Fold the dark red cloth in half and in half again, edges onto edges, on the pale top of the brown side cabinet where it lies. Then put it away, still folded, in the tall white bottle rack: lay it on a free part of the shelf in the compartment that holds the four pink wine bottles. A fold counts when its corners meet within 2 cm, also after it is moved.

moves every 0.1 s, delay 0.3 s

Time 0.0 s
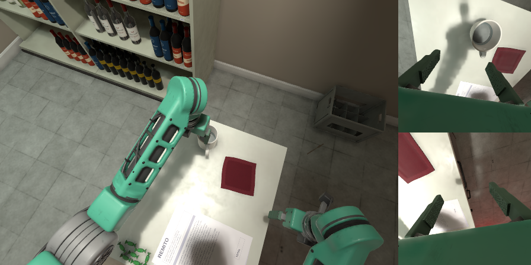C569 R571665239500600500593500462104e533628157 L495658308500600500593500462104e443616232 E522569

hold
B501496500
B502486500
B504472500
B506458500
B507447499
B508440499
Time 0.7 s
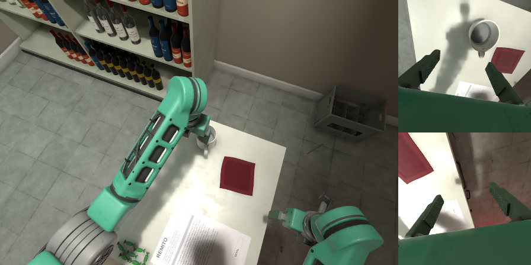C569 R571666239500600500593500462104e533628157 L495658308500600500593500462104e443616232 E522569

B509438500
B509439500
B508442500
B507449499
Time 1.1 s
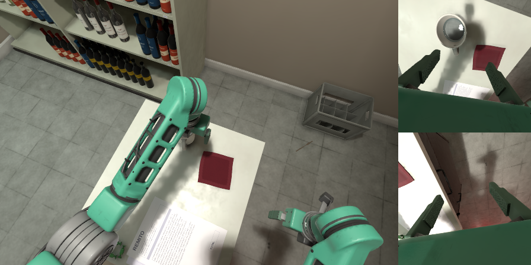C569 R571665239500600500593500462104e533628157 L495658308500600500593500462104e443616233 E522569

B506460499
B504474500
B502488500
hold
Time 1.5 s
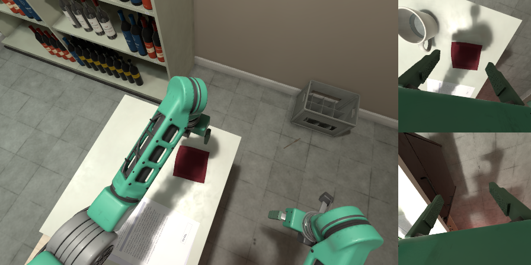C569 R571665239500600500593500462104e530628158 L496658308500600500593500462104e440616233 E522569

hold
hold
hold
hold
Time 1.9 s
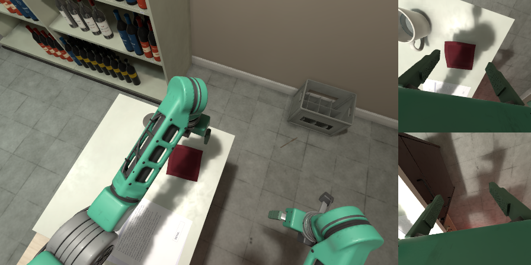C569 R571665239500600500593500462104e533628157 L495658308500600500593500462104e443616232 E522569

hold
R500491500 L493502495500499499488
R501480500 L485504490499498498462
R501468500 L473508482499496497500
R501463499 L466509478499494496460
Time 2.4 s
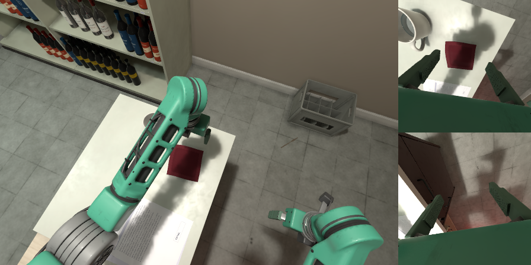C569 R571665239500600500593500462104e533628157 L495658308500600500593500462104e443616232 E522569

R501466499 L462511475498494496460
R500475499 L464510476498494496460
R500486500e499482499 L472508482498495497460e488505480
L482505488499497498460
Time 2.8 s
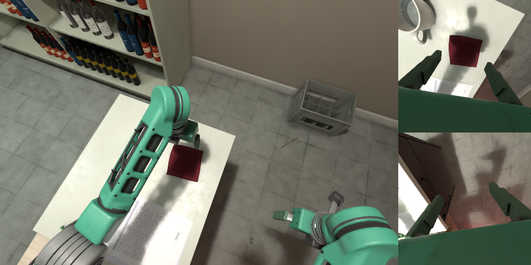C569 R571653239500600500593500462104e534623160 L484661301505600499595495468090e433620221 E522569

L491502495500499499463
L496502497
L498501499
L499500499500499500500
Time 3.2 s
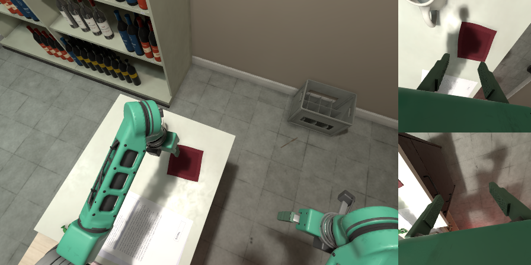C569 R572649239500600500593500462104e534620159 L474665295509600498596490474054e429623212 E522569

hold
hold
hold
L500501500
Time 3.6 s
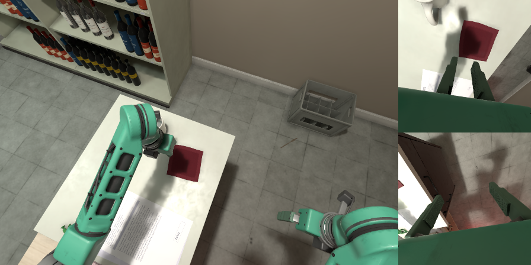C569 R572649239500600500593500462104e534620159 L473665294509600498596490474030e428623212 E522569

R500505500e501505501 L500505500e500502500
R500513500e500512500 L500513500e500506500
R500518500e500515500 L500517500e500511500
R500516500e500514500 L500516500e500513500
R500514500e500514500 L500514500e500514500
